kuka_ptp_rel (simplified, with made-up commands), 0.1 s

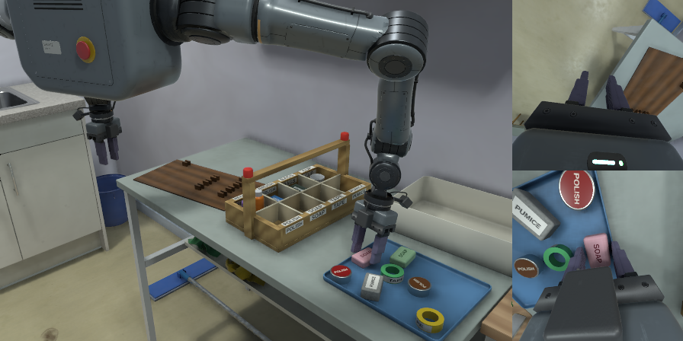R joints 67 73 -122 88 -45 2 -50, 264 -506 30, -18 9 -98, 42 91 0, 51. L joints 79 72 -122 134 -59 -31 54, 234 310 147, -1 0 -100, 100 -2 -1, 34. Torso joints 563. Base. Camera -674 -751 666, 79 46 -40, 49 -87 -3

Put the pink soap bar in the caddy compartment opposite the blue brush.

R: GRIP(35.8)
